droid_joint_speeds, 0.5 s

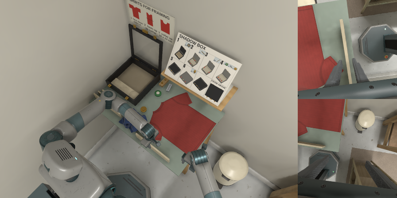R joints 79 69 -77 123 -92 95 -127, 480 -378 279, 0 0 -100, 1 -100 0, 128. L joints 69 11 -92 106 69 -90 6, 472 -51 114, 0 0 -100, -100 -1 0, 35. Torso joints 824. Base. Camera 189 -434 1565, 33 38 -87, 64 -76 -9

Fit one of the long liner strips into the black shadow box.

[0.00, 0.00, 0.00, 0.00, 0.00, 0.00, 0.00, 0.00, -0.08, -0.01, -0.06, -0.08, -0.10, 0.08, -0.05, 0.73, 0.000, 0.000, 0.000, 0.000]
